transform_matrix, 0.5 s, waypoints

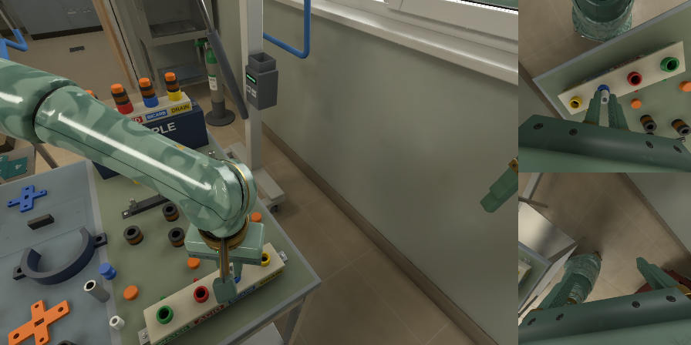R 405 -369 1079, 0 0 -100, -1 -100 0, 110. L 341 73 930, 0 1 -100, 3 100 1, 14. Base. Head 5 45. Camera 151 7 1366, 70 6 -71, 9 -100 0
right matrix: 1.000 -0.006 -0.003 0.405 -0.006 -1.000 -0.001 -0.369 -0.003 0.001 -1.000 1.079; gripper: 0.110
left matrix: -0.999 0.033 0.005 0.341 0.033 0.999 0.005 0.073 -0.004 0.005 -1.000 0.930; gripper: 0.014
base: 0.000 0.000 0.000
head: 0.086 0.785

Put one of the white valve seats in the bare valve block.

right matrix: 1.000 -0.006 -0.002 0.405 -0.006 -1.000 -0.001 -0.369 -0.002 0.001 -1.000 1.079
left matrix: -0.999 0.033 0.005 0.343 0.033 0.999 0.005 0.071 -0.005 0.006 -1.000 0.923; gripper: 0.007
